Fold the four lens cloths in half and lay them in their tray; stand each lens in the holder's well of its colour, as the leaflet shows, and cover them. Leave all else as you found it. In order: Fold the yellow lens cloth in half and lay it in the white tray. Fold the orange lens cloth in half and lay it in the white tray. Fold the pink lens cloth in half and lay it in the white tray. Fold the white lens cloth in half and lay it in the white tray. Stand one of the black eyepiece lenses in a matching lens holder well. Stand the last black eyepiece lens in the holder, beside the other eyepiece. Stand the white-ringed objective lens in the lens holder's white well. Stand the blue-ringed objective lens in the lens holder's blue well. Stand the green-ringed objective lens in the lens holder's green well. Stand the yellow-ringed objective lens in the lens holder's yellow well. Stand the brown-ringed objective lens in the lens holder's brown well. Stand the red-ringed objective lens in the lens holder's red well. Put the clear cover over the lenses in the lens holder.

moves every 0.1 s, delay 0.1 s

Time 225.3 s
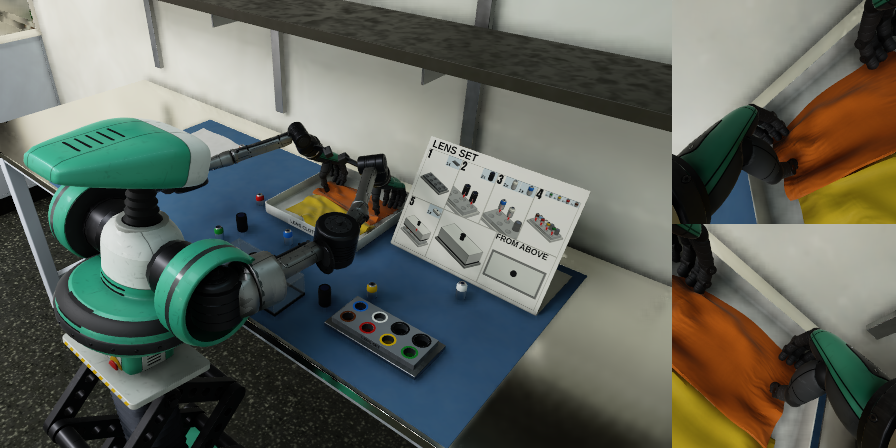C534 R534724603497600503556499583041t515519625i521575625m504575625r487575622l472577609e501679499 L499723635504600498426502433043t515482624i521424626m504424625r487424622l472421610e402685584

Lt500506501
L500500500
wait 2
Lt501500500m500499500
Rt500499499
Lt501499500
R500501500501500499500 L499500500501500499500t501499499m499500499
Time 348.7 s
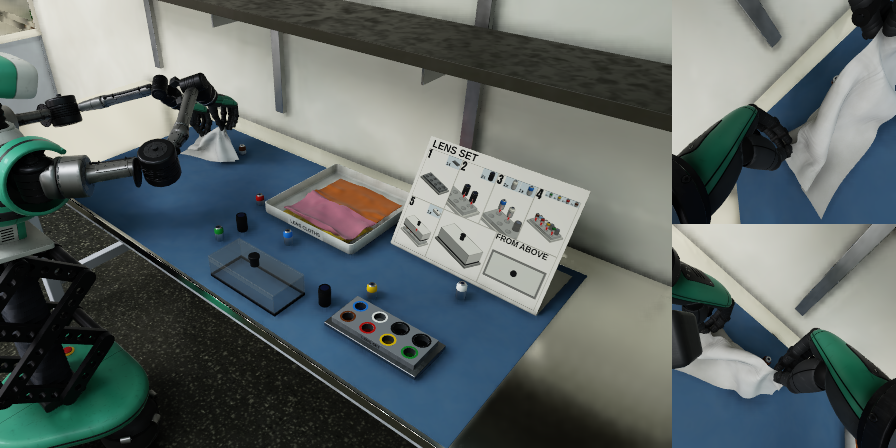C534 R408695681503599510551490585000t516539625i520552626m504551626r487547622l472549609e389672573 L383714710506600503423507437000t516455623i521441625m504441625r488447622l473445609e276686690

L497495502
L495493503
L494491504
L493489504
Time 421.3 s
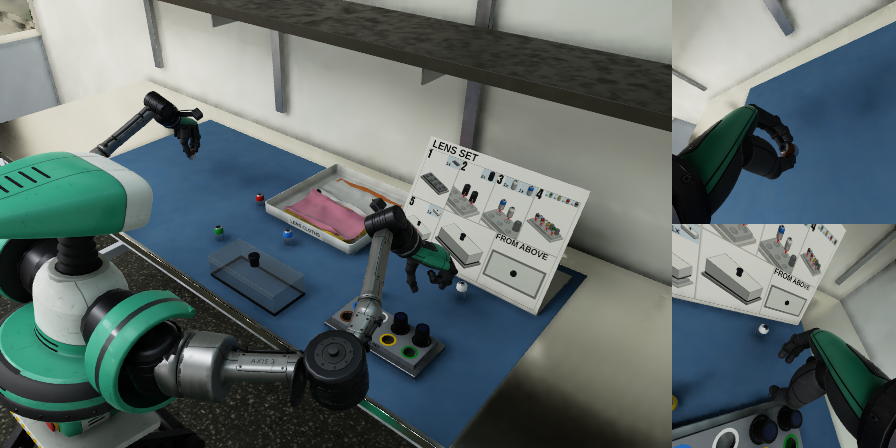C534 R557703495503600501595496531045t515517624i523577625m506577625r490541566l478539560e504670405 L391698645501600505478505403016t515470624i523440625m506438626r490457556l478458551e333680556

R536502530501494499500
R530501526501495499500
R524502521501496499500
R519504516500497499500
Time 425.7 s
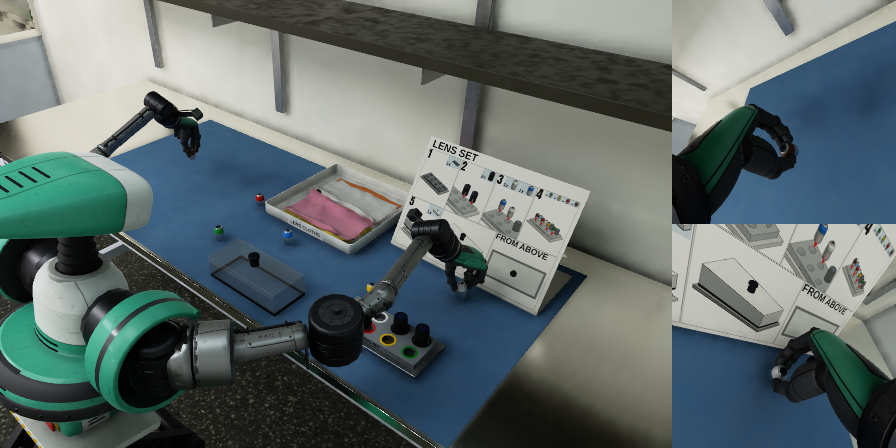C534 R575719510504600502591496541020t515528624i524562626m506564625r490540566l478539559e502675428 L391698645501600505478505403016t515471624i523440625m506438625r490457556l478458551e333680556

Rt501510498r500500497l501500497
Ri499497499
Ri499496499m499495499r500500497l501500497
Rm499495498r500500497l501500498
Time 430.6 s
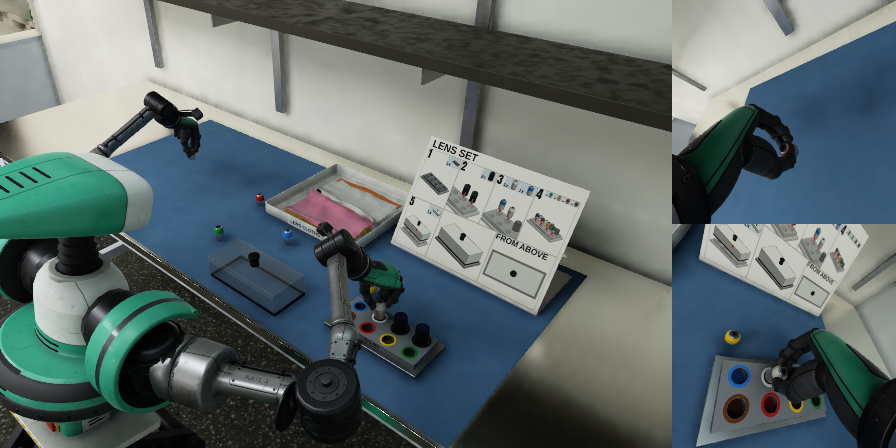C534 R526713486504600502591496541017t515530624i523562625m506563625r490543556l478542550e500673389 L391698645501600505478505403016t515470624i523440625m506438625r490457556l478458551e333680556

R500505499
R500506500
R500505500
R500504500
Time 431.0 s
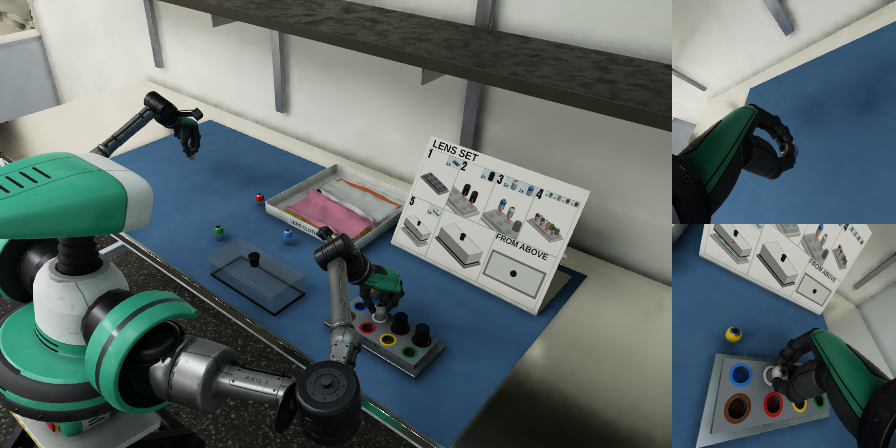C534 R526715486504600502591496541017t515530624i523562625m506563625r490543556l478542550e500674389 L391698645501600505478505403016t514470624i523440625m506437626r490457556l478458551e333680556

hold
R499501500
hold
hold
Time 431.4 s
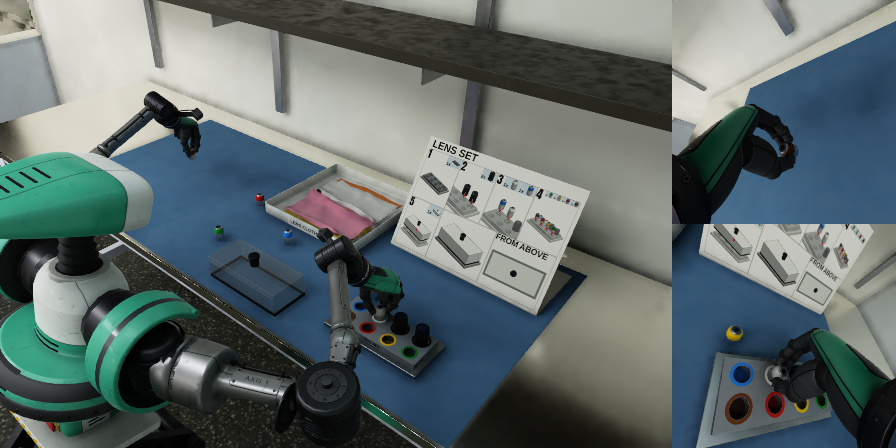C534 R525715486504600502591496541017t515530624i523562625m506563625r490543556l478542550e500674389 L391698645501600505478505403016t514470624i523440625m506437626r490457556l478458551e333680556

hold
Rt500505499i500498500m500497499
R500499499t501500500i500499500m500499500
Rt500499500i500501500m500501500
Rt500499500i500502500m500502500
R500499500t500498500i500503500m500503500
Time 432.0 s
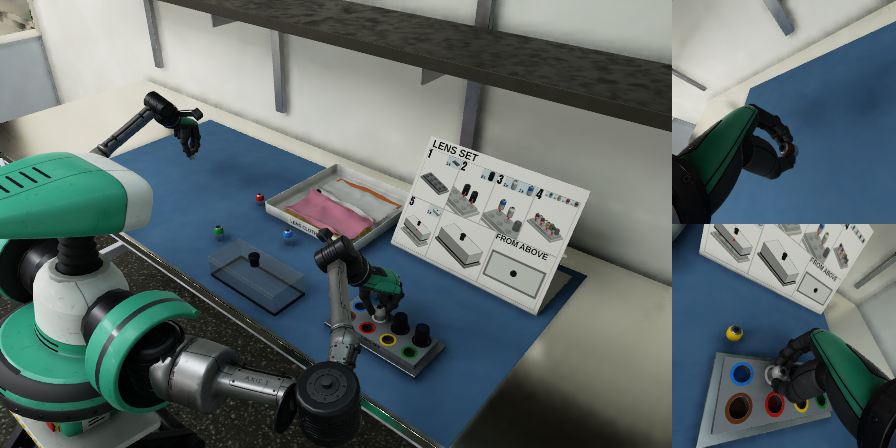C534 R525715486504600502591496541021t515528624i524564626m506565626r490543556l478542550e500674389 L391698645501600505478505403016t514470624i523440625m506437626r490457556l478458551e333680556

Rt500497500i500503500m500503500
Rt500494500i500506500m500506500r500499504l500498503
Ri500506500l500499503 Lt502489497m499506498
Rr500498507l501498506
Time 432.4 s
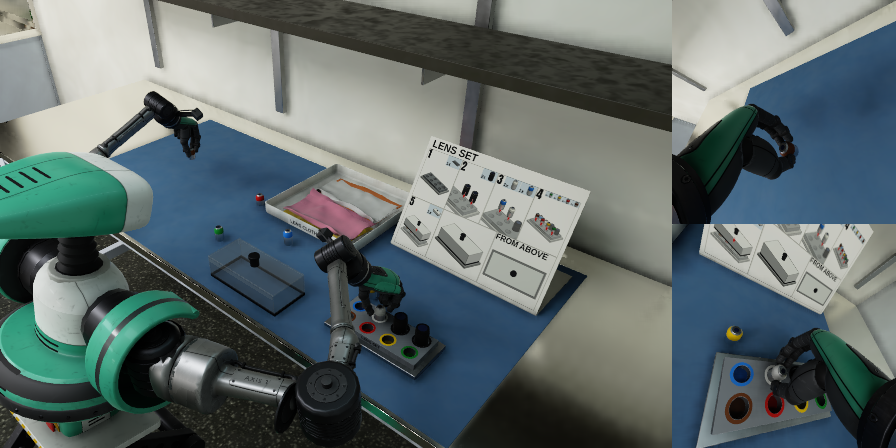C534 R526715486504600502591496541031t515523625i524569626m506570626r490542559l478541553e500674389 L391698645501600505478505403016t514470624i523440625m506437626r490457556l478458551e333680556

Rr500499504l501499503
Rr500500504
Rr500500502l500500502
Rr500500502
Rr500500502
Rl500500502
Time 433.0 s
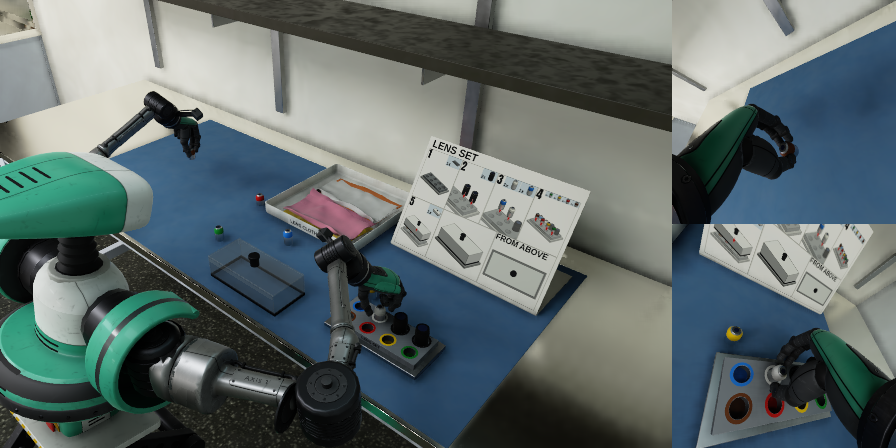C534 R526715486504600502591496541034t515522624i524571626m506571626r490541566l478540559e500674389 L391698645501600505478505403016t515470624i523440625m505438626r490457556l478458551e333680556

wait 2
R500497500
R500494500r500499500
R500491500
R499490499
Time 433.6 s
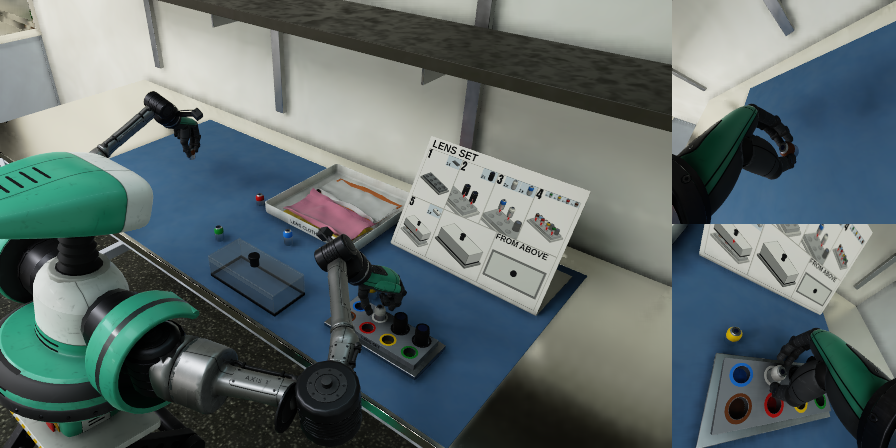C534 R526713486504600502591496541034t515522624i524571626m506571626r490540566l478540559e500674389 L391698645501600505478505403016t515470624i523440625m505438626r490457556l478458551e333680556

R499489499
R500489500
R500489500
R500488500
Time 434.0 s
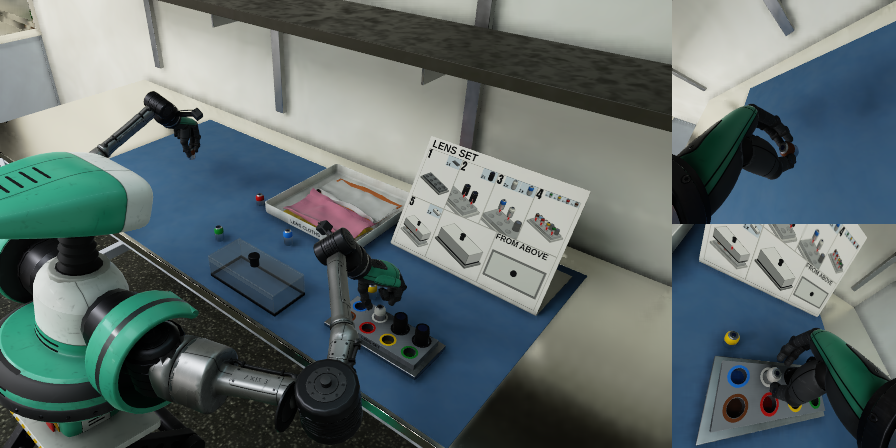C534 R525709486504600502591496541034t515522624i524571626m506571626r490540566l478540559e500673390 L391698645501600505478505403016t515470624i523440625m505438626r490457556l478458551e333680556

R497487503e501493503
R494487507500498500500t500499500i500501500m500501500
R489488514500496500500
R485490520500494500500i500501500
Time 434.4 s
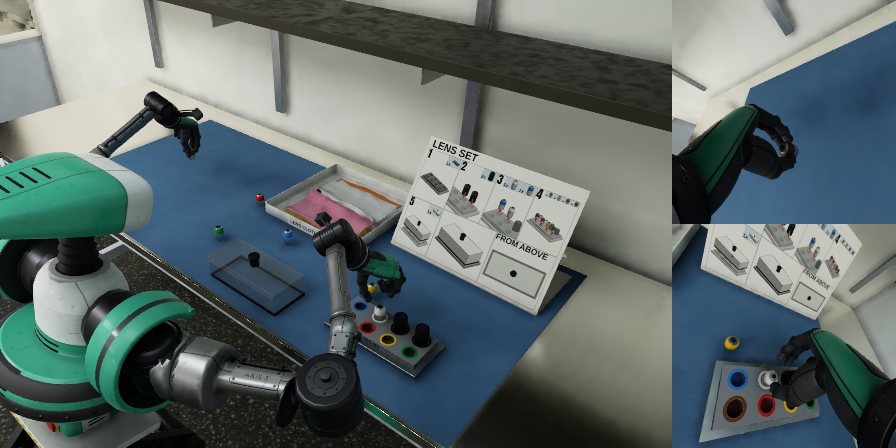C534 R524705488504600502590496543035t515522624i524572626m506572626r490540566l478540559e501671392 L391698645501600505478505403016t515470624i523440625m505438626r490457556l478458551e333680556

R482494525500494500500t500499500
R480497527500493500500t500499500i500501500m500501500
R478500530500492500500
R475500534500491500500t500498500i500502500m500502500
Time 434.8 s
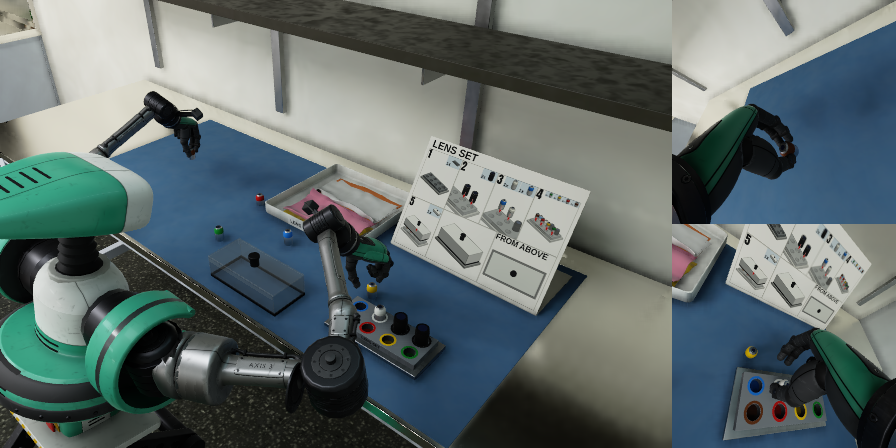C534 R516703500503600502585496552037t515521624i524573626m506573626r490540566l478540559e503669402 L391698645501600505478505403016t515470624i523440625m505438626r490457556l478458551e333680556

R472500538500490500500
R470500541501489500500t500498500m500502500
R468500543501488500500i500501500
R467500544500488499500t500498500i500501500e497494540 Lt500489497m501505498
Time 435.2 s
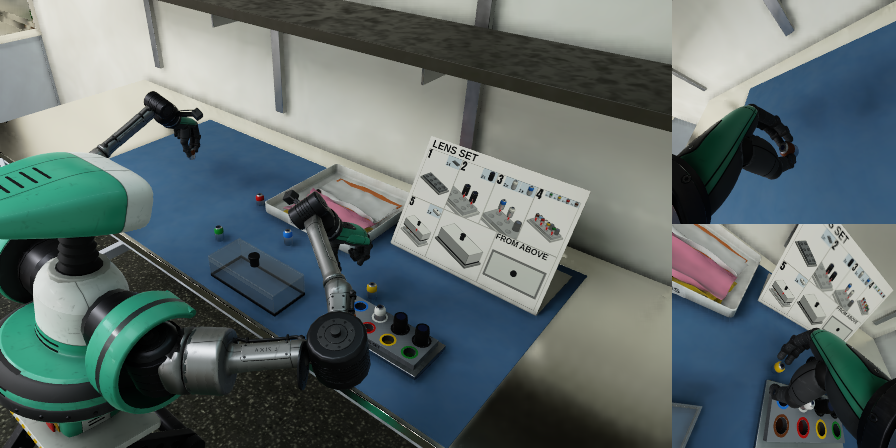C534 R505703514503600503578496562040t515519624i524574626m506575626r490540566l478540559e504669416 L391698645501600505478505403016t515470624i523440625m505438626r490457556l478458551e333680556

R467499545500489499500i500501500m500501499
R467500544501489500500i500501500m500501499
R467500543501489501500i500501500
R469501542501489500500t500499500i500501500m500501500
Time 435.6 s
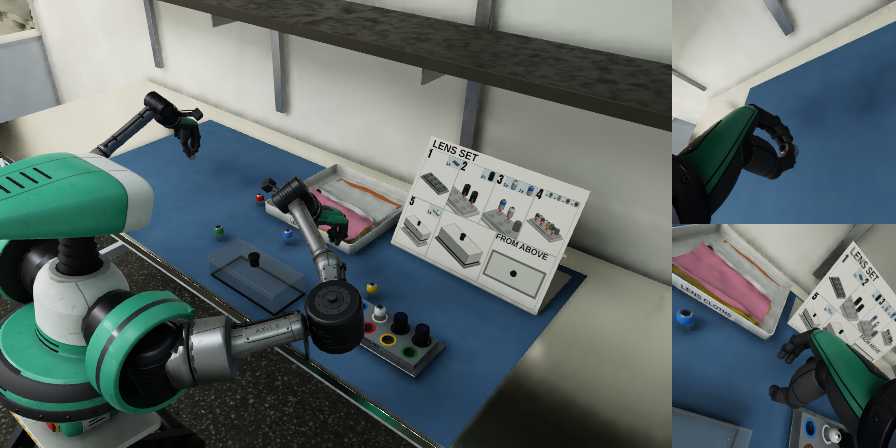C534 R492703532503600503567496574043t515518624i524576626m506576625r490540566l478540559e501667433 L391698645501600505478505403016t514470624i523440625m506438626r490457556l478458551e333680557

R471500540501491500500i500501500
R473501536501492500500t500499500i500501500m500501500
R476500532501493500500
R479500529501494500500
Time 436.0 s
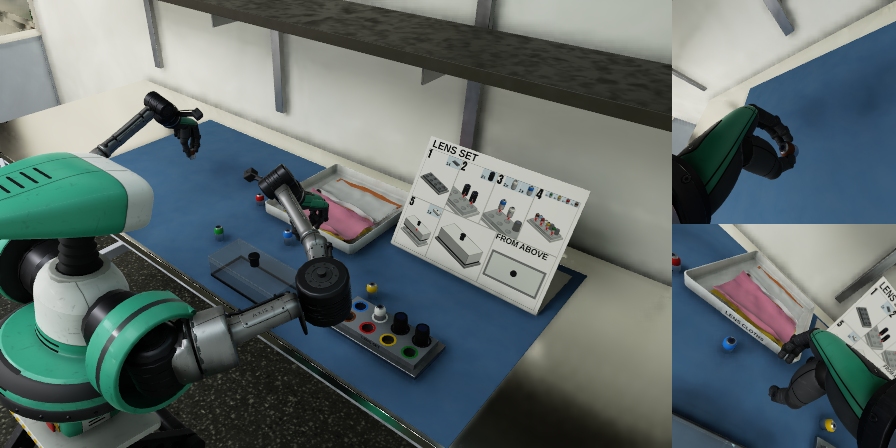C534 R481704548502600503557496582045t515517624i524577626m506577625r490540566l478540559e495667447 L391698645501600505478505403016t514470624i523440625m506438626r490457556l478458551e333680557

R482500524501496500500
R484501520501497500500
R488502516
R490504514500499500500
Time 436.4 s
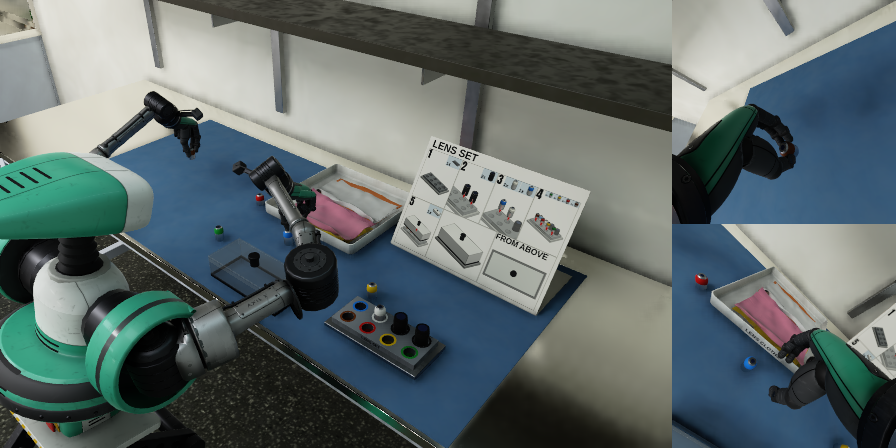C534 R473704558502600504552496585045t515517624i524577626m506577625r490540566l478540559e490667455 L391698645501600505478505403016t514470624i523440625m506438626r490457556l478458551e333680557

R492506511
R493507509
R494507507
R495507506501499500500
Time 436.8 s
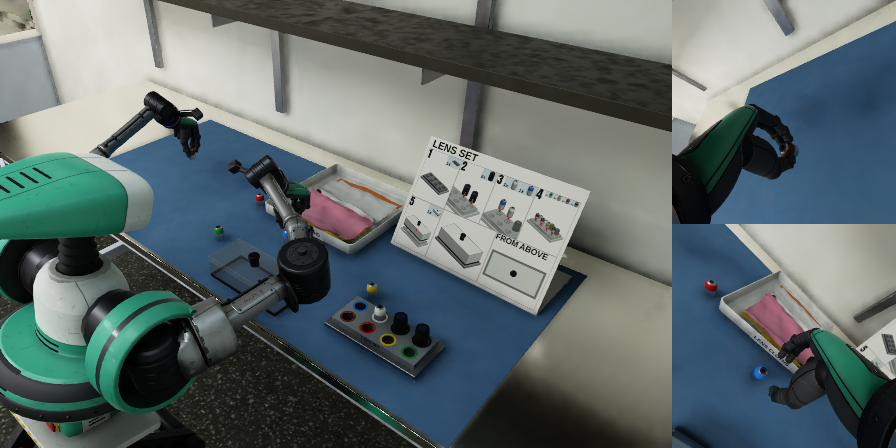C534 R470707562502600503552496585045t515517624i524577626m506577625r490540566l478540559e487668459 L391698645501600505478505403016t514470624i523440625m506438626r490457556l478458551e333680557

R497506505
R498505504
R498502502
Lt502489497
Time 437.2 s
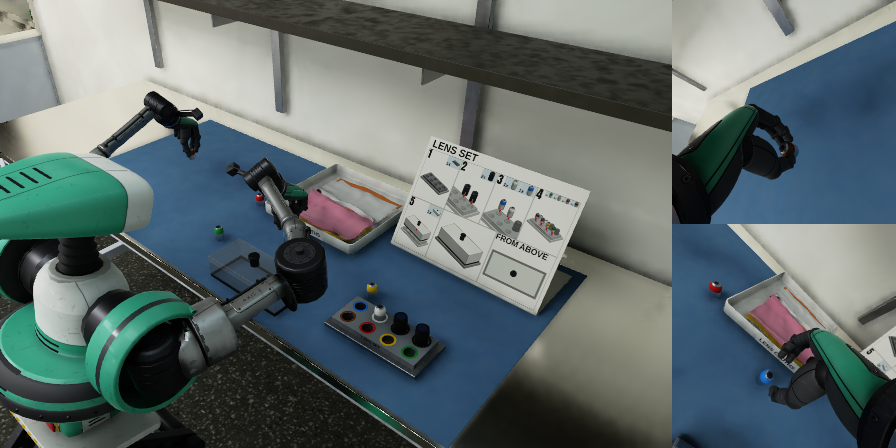C534 R469709564502600504551496586045t515517624i524577626m506577625r490540566l478540559e486669461 L391698645501600505478505403016t514470624i523440625m506438626r490457556l478458551e333680556

hold
hold
hold
R500502500
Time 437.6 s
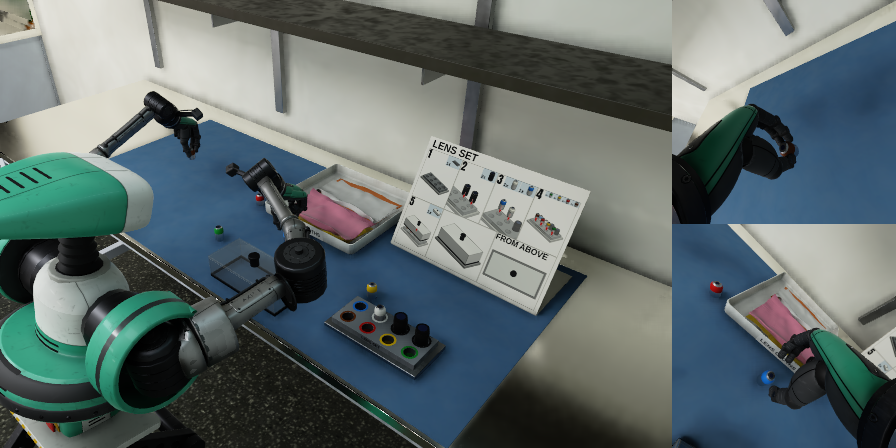C534 R469709564502600504551495586045t515517624i524577626m506577625r490540566l478540559e486669460 L391698645501600505478505403016t515470624i523440625m506438626r490457556l478458551e333680556

R500504500t500501500i500499500
R500507499m500499500
R500507499t500502500i500498500m500498500
R500509500t500504500i500498500
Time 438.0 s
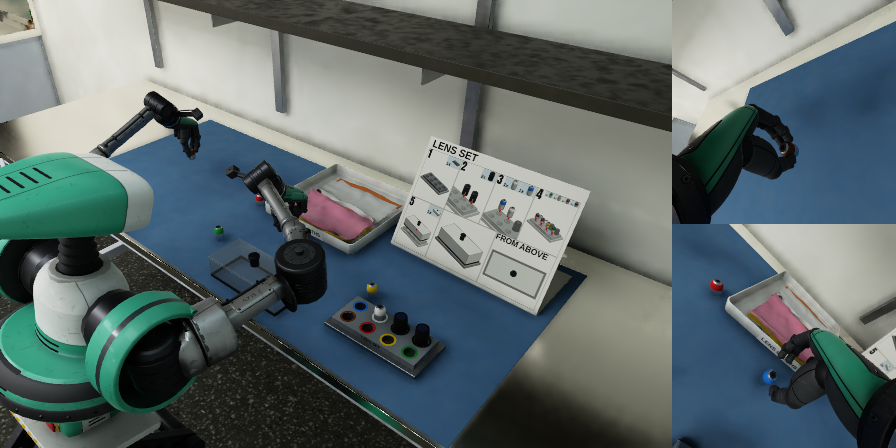C534 R469712564502600504551495586042t515518624i524575626m506576625r490540566l478540559e486670460 L391698645501600505478505403016t515470624i523440625m506438626r490457556l478458551e333680557

R500510500t500502500i500498500
R500510500t500503500i500498500m500499500
R500509500t501507499i500495499m500496499r500501498l501500498
R500509500t500501500i500499500m500500501r500500501l501499500
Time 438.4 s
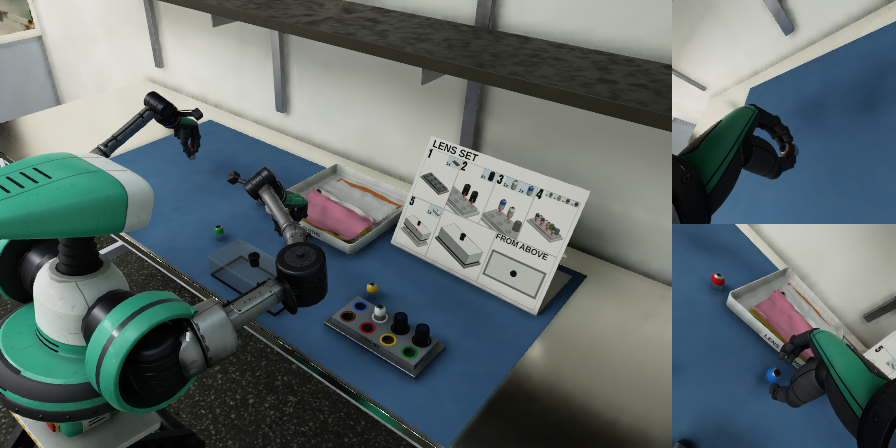C534 R469715564502600504551495586036t515522624i524572625m506574625r490540565l478540559e486671460 L391698645501600505478505403016t515470624i523440625m506438626r490457556l478458551e333680557

R500509499m500499500r500500501
R500507499
R500505500m500499500
R500503500t500499500
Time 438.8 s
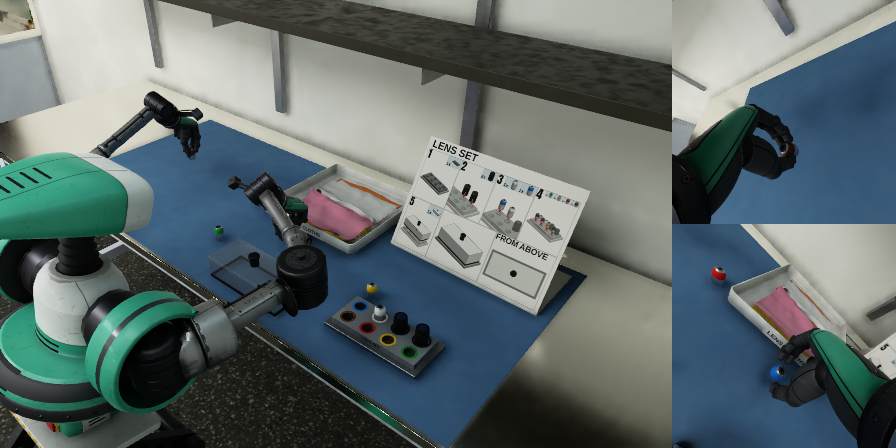C534 R469718564502600504551495586036t515522624i524573626m506573625r490540566l479539559e486673460 L391698645501600505478505403016t515470624i523440625m506438626r490457556l478458551e333680557

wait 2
Rt500502500i500498500m500498500
Rt500505499i500497499r500500499
Rt500502500i500497500m500498500r500501500
Rt500504500i500495500m500495500
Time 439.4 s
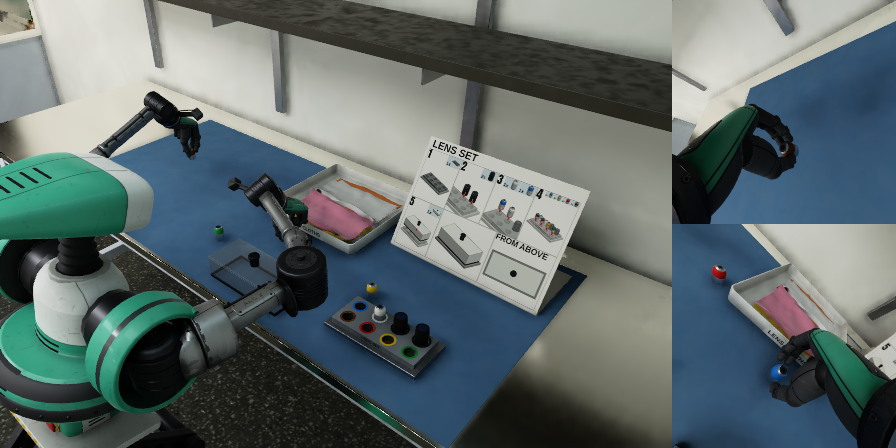C534 R469719564502600504551495586031t515524624i524570625m506571625r490540566l479539559e486673460 L391698645501600505478505403016t515470624i523440625m506438626r490457556l478458551e333680556

Rm500495500
Rt500504500i500495500m500495500
Rt500504500i500495500m500495500r500499500
Rt500504500i500495500m500495500
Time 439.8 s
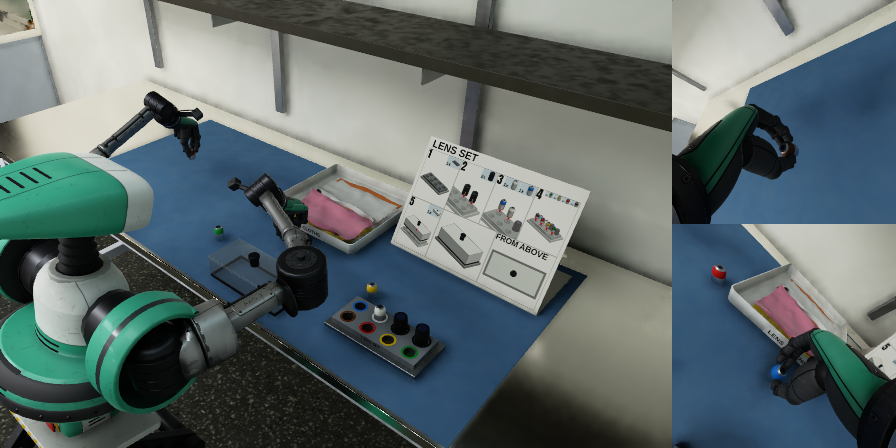C534 R469719564502600504551495586023t515527624i524565625m506565625r490541566l479539559e486673460 L391698645501600505478505403016t515470624i523440625m506438626r490457556l478458551e333680556

Rt500504500i500495500m500495500
Rt499500500i500499500m500499500
Rt500505499i499498499m500498499r500500499
Rt501510497i499496498m500497498r500500497l500501498
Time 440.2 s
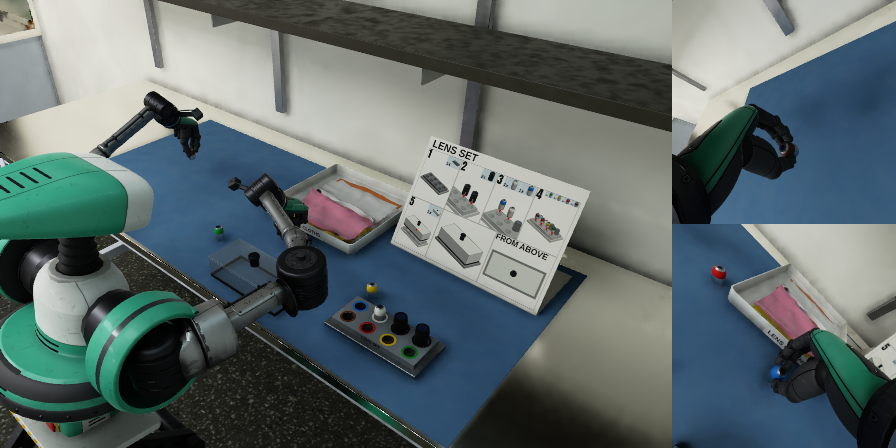C534 R469719564502600504551495586019t515528625i524562626m506563626r490540566l479539559e486673460 L391698645501600505478505403016t515470624i523440625m506438626r490457556l478458551e333680557

Rt501512496i499495498m500495497l501500497
Rt501511497m500495498r500500497l501500497
Rt501511497i499493498m500494498r500500497l501500497
Rr500500497
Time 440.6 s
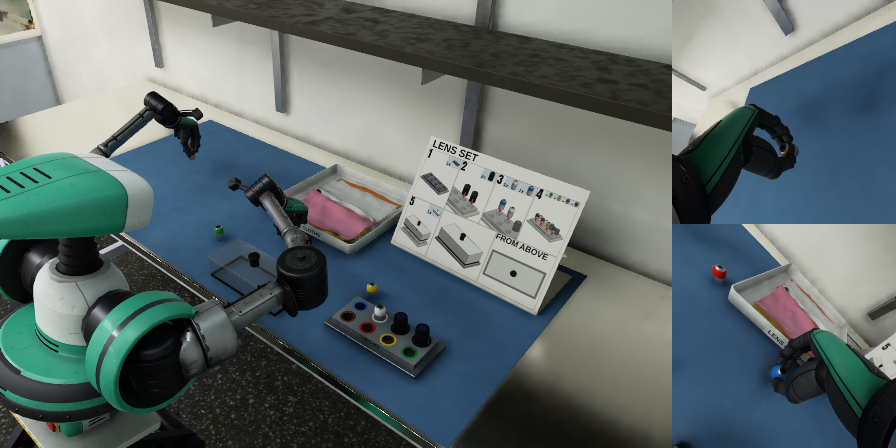C534 R469719564502600504551495586017t515530624i524562625m507562625r490540562l479539556e486673460 L391698645501600505478505403016t515470624i523440625m506438626r490457556l478458551e333680556

Rr500500497l500500498
Rr500500497l500500498
hold
hold
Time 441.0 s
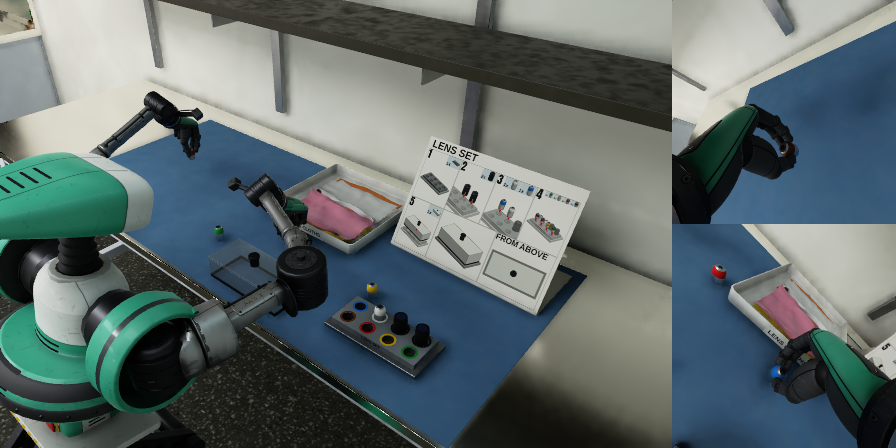C534 R469719564502600504551495586017t515530624i524562625m507562625r491540558l479539553e486673460 L391698645501600505478505403016t515470624i523440625m506438626r490457556l478458551e333680556

R499496500i499494499r499501498l500501499
R499493500
R500489499
R500489499i499494498r500502499l500501499
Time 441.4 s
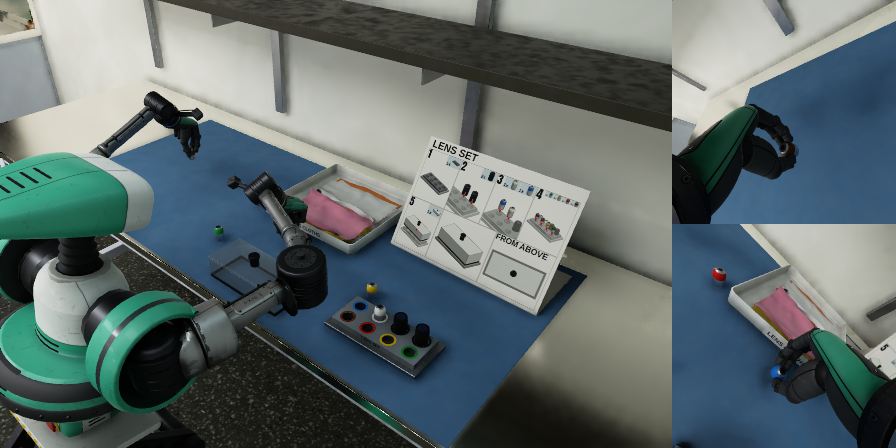C534 R469717564502600504551495586017t515530624i524562626m507562625r490540557l479540552e486672460 L391698645501600505478505403016t515470624i523440625m506438626r490457556l478458551e333680556

R500488499
R500487500
R500486500
R500486499r500501499l500501499
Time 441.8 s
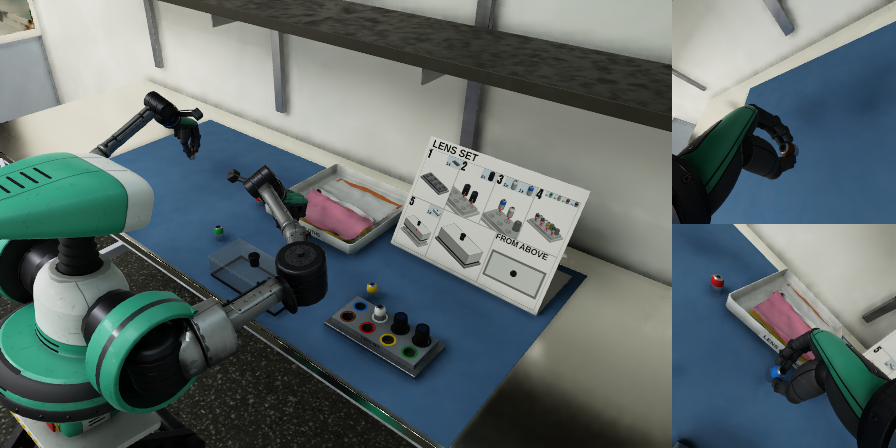C534 R469712564502600504551495586017t515530624i524562626m507562625r490542556l478541551e486670460 L391698645501600505478505403016t515470624i523440625m506438626r490457556l478458551e333680556

R503486494500502500500
R507485488500505500500
R512485481500508500500
R516487476499509500500
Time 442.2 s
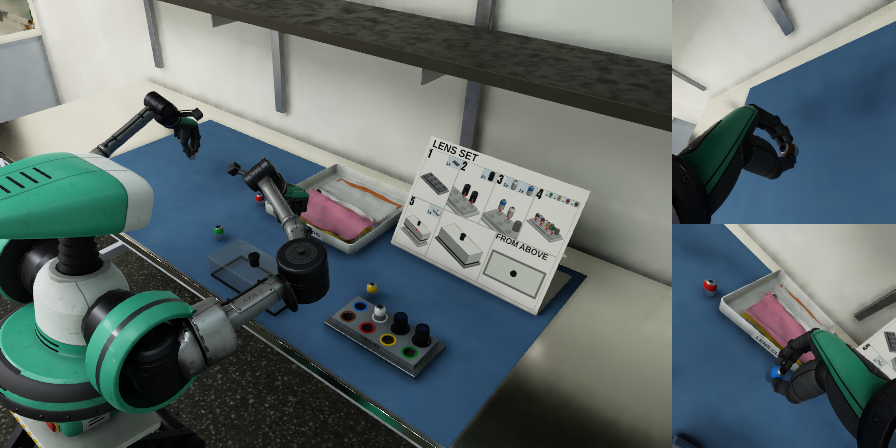C534 R472706560502600504556495583017t515530624i524562626m507562625r490543556l478542550e488667458 L391699645501600505478505403016t515470624i523440625m506438626r490457556l478458551e333680557

R519492472499509500500
R520497470499509500500
R523499466500510500500
R526499463500510500500
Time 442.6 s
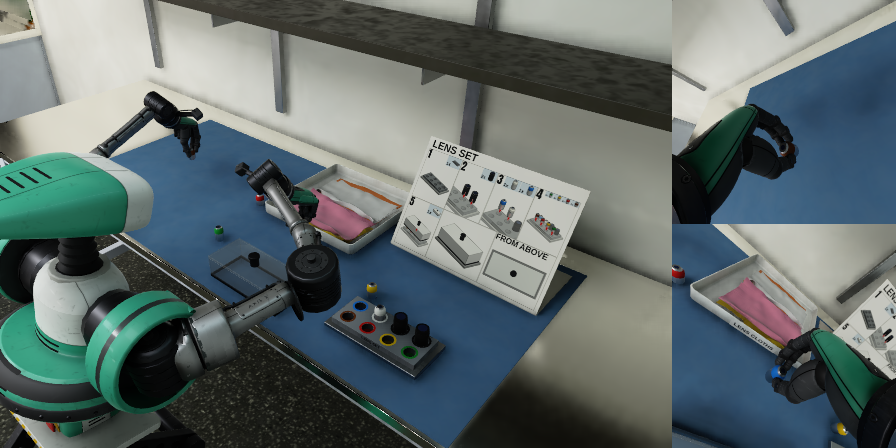C534 R480704548503600504567495575017t515530624i524562626m507562625r490543556l478542550e494666448 L391699645501600505478505403016t515470624i523440625m506438626r490457556l478458551e333680556

R529499458499510500500
R530500455499510500500
R531500453499511500500
R532500452499511500500
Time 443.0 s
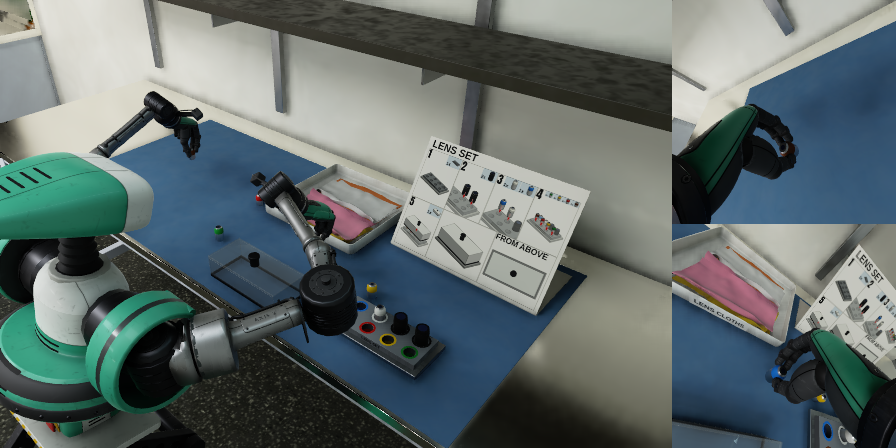C534 R493704528503600503578495563017t515530624i524562626m507562625r490543556l478542550e501666433 L391698645501600505478505403016t515470624i523440625m506438626r490457556l478458551e333680556

R531499453499510500500
R530499455500509500500 Li500506498m499506497
R528499459500507500500
R526500462499506500500
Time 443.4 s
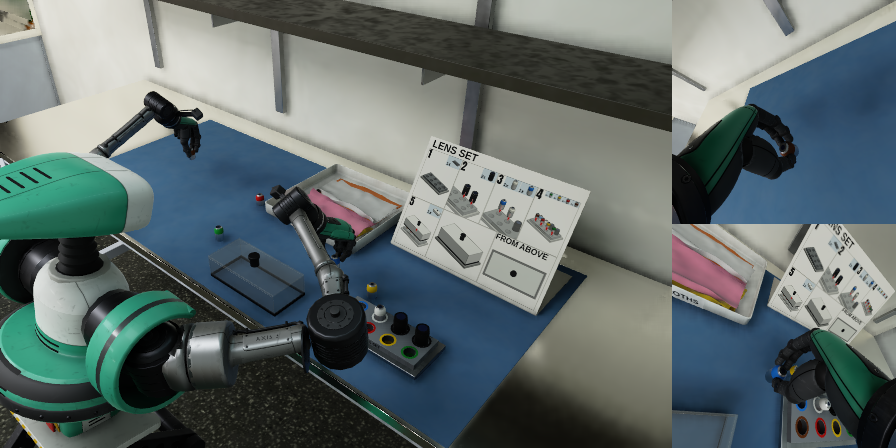C534 R504704513504600503584495554017t515530624i524562626m507562625r490543556l478542550e504668415 L391698645501600505478505403016t515470624i524440625m505438625r490457556l478458551e333680556

R521500467499505500500
R518500472499504500500
R513500479
R510500484500502500500
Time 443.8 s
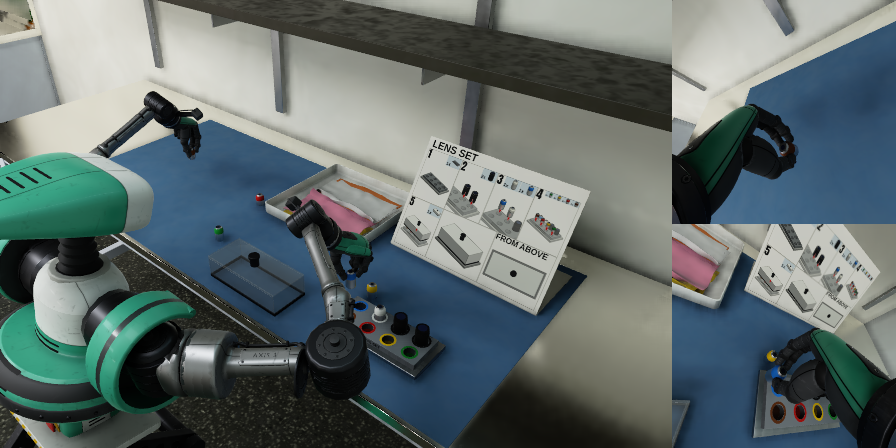C534 R512705500504600502587495549017t515530624i524562626m507562625r490543556l478542550e503669404 L391698645501600505478505403016t515470624i525441625m505438625r490457556l478458551e333680557

R507501488500501500500
R507503489
R505505491
R504506493
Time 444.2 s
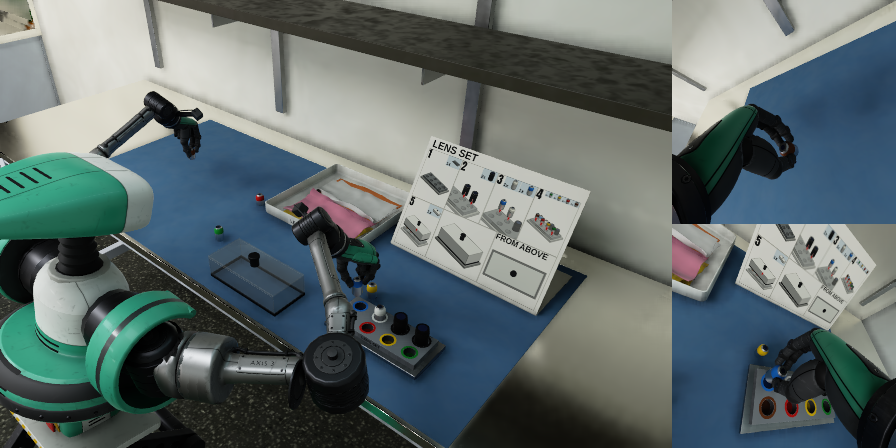C534 R514706496504600502587496549017t515530624i524562626m507562625r490543556l478542550e503671399 L391698645501600505478505403016t515470624i525441625m505438625r490457556l478458551e333680557

R503506495
R502506496
R501505497
R501504498
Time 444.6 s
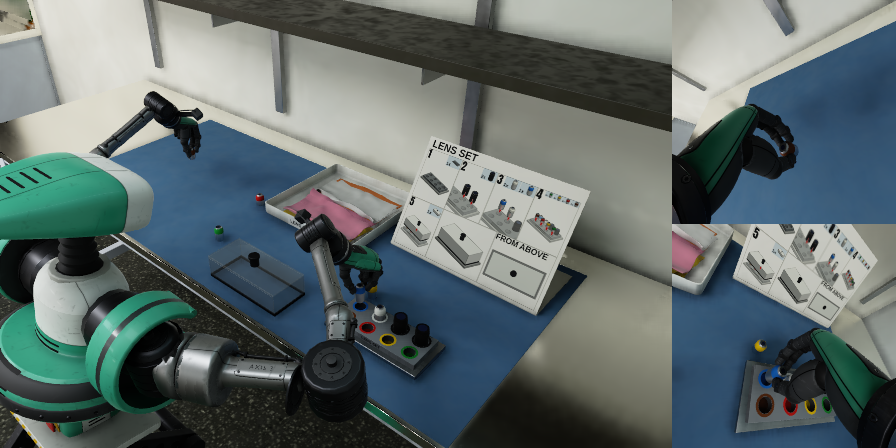C534 R515709495504600502587495549017t515530624i524562626m507562625r490543556l478542550e502672397 L391698645501600505478505403016t515470624i525441625m505438625r490457556l478458551e333680556

hold
R500501499
Rt502511497m499494498
hold
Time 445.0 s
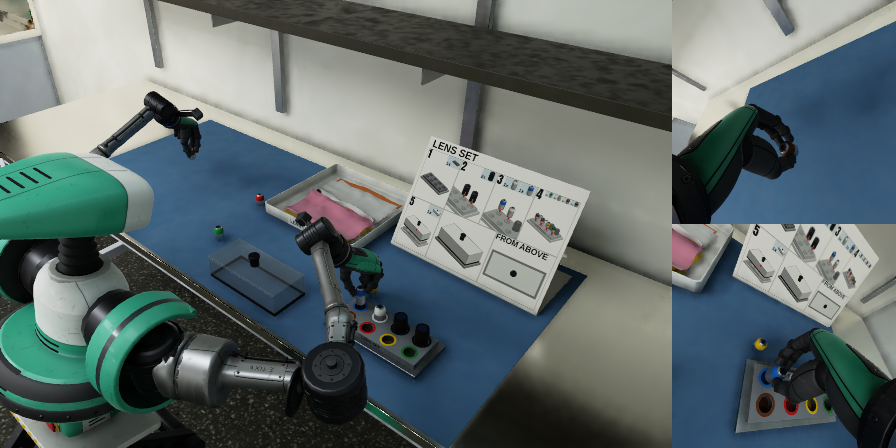C534 R515709495504600502587496549017t515530624i524562626m507562625r490543556l478542550e502672397 L391698645501600505478505403016t515470624i525441625m505438625r490457556l478458551e333680556

hold
R500501500
R500503500
R500505500
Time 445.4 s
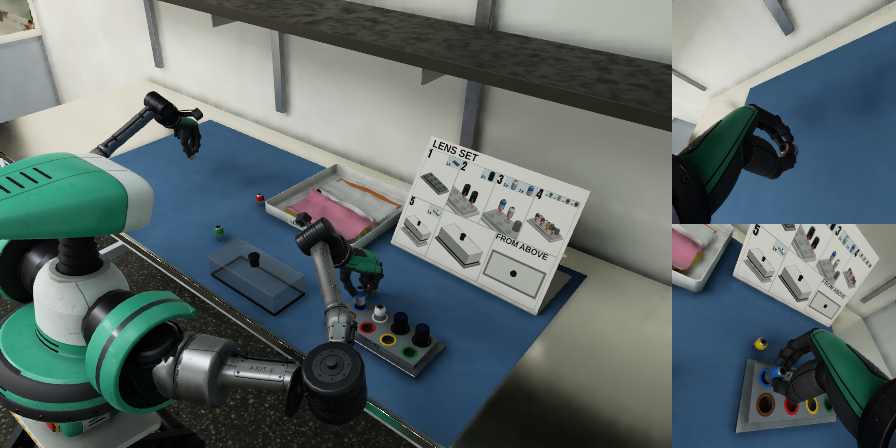C534 R515710495504600502587496549017t516530624i524562626m506562625r490543556l478542550e502672397 L391698645501600505478505403016t515470624i525441625m505438625r490457556l478458551e333680557

R500505500
R500506500
R500506499
R499506499
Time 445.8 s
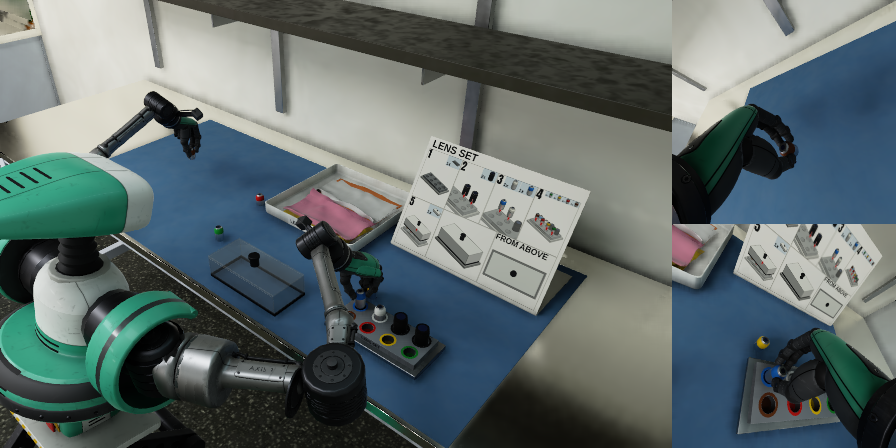C534 R515713495504600502587496549017t516530624i524562626m506562625r490543556l478542550e502673396 L391698645501600505478505403016t515470624i525441625m505438625r490457556l478458551e333680557

R499505500
R500505500
R500504500
R500504499
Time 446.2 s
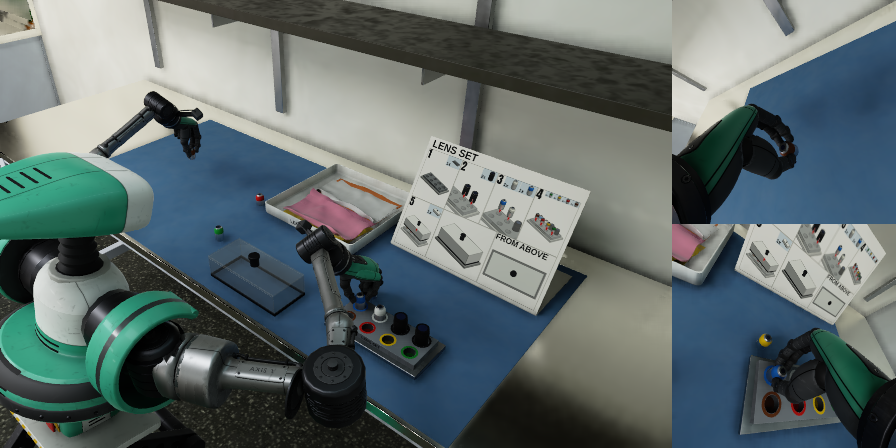C534 R515715495504600502587496549017t516530624i524562626m506562625r490543556l478542550e502673396 L391698645501600505478505403016t515470624i525441625m505438625r490457556l478458551e333680556

R500503500
R500502500
Lt500489497i498506498m501505498
hold
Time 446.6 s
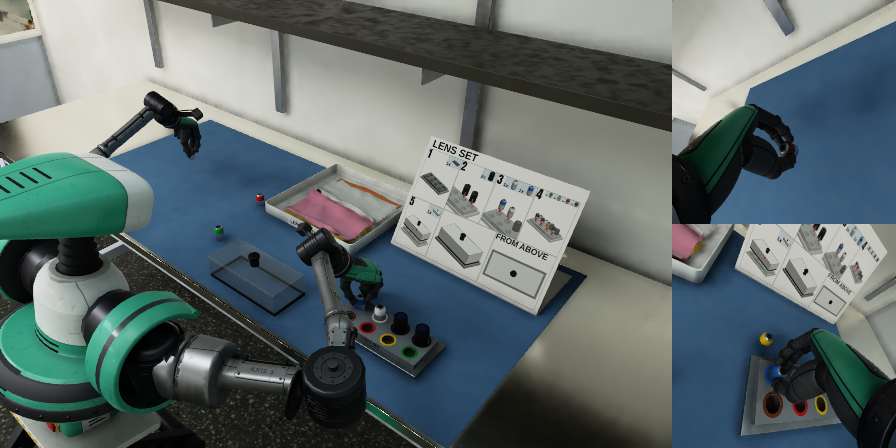C534 R515716495504600502587495549017t516530624i524562625m506562625r490543556l478542550e502674396 L391698645501600505478505403016t515470624i524441625m506438625r490457556l478458551e333680556

Rt500511497m500495498
hold
Rt500505499i500497499m500498499
Rt501500500i500500501m500499500
